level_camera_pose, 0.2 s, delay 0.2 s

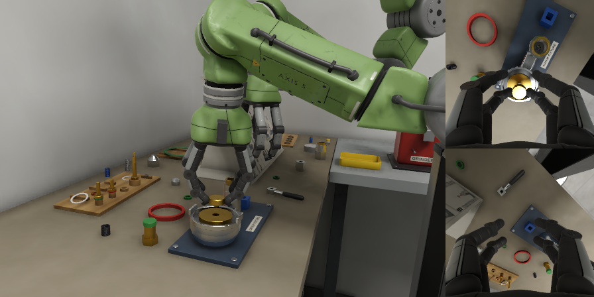R 79 159 718, 0 100 0, 33 0 -94, 50, tips 18 -33 146, 18 33 147, -18 33 147, -18 -33 147. L -3 198 545, -3 99 16, 100 3 3, 39, tips 18 28 147, 18 -27 146, -18 -19 147, -18 19 147. Base. Camera 287, 1 22 97, 100 -3 0
R520540430500600500533500406050t500500500i500500500m500500500r500500500 L499550386497599516600503503039t500500500i500500500m500500500r500500500 B500500500

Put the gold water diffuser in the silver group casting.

Rt500501500i500501500m500501500r500499500 L499550387497599516600503503039m500511497r500488496
